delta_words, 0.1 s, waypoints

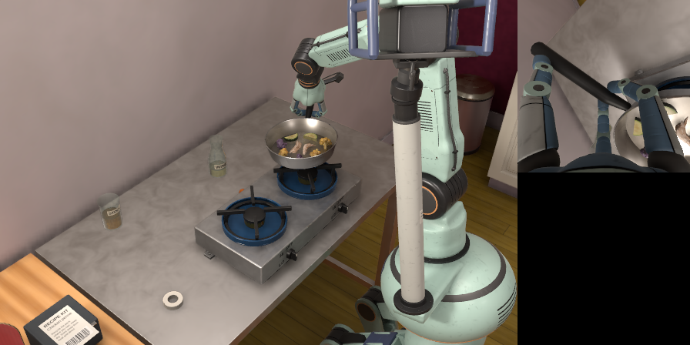R 139 940 1491, 8 90 42, -17 43 -89, 63, tips 0 -88 145, 13 7 143, -14 7 144. Base. Camera 1137, -1 62 79, 100 1 0

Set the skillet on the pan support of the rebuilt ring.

R right 12 up 1 near 26 tipnear 2 ccw 1 close 15t500511505i486492490m514492491 B500499500
